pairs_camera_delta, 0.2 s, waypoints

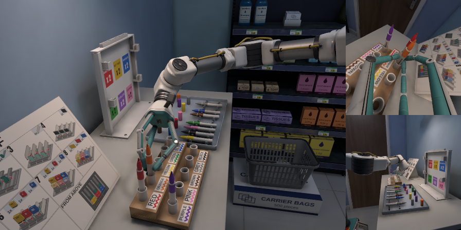R -63 128 617, -16 77 -62, -98 -5 18, 11, tips 0 -18 200, 6 5 198, -7 5 198. Base. Camera 487, -3 -89 -46

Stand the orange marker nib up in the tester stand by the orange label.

position x=+8 y=-41 z=+23 rotation rx=+5.3 ry=+9.3 rz=-2.7 grip=+11 thumb thumb_x=+0 thumb_y=-3 thumb_z=+0 index index_x=+8 index_y=+4 index_z=+1 middle middle_x=-7 middle_y=+3 middle_z=+1 | base forward=+0 left=+0 turn_left=+0.0
